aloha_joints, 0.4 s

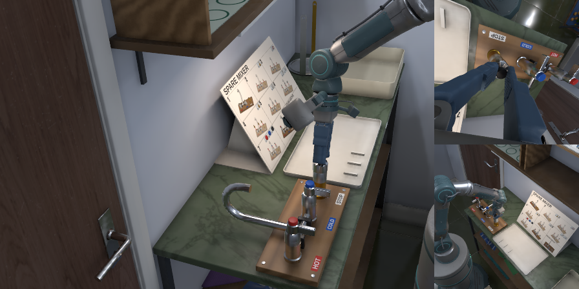R joints -20 13 119 20 54 -22, 401 210 147, -16 23 -96, -48 83 28, 18. Torso joints 142. Base. Camera -363 1015 924, 70 -45 -55, -58 -81 -8
[-0.358, 0.221, 2.072, 0.341, 0.943, -0.387, 0.20, 0.142, 0.000, 0.000, 0.000]

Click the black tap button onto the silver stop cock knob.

[-0.353, 0.244, 2.088, 0.361, 0.907, -0.415, 0.00, 0.142, 0.000, 0.000, 0.000]
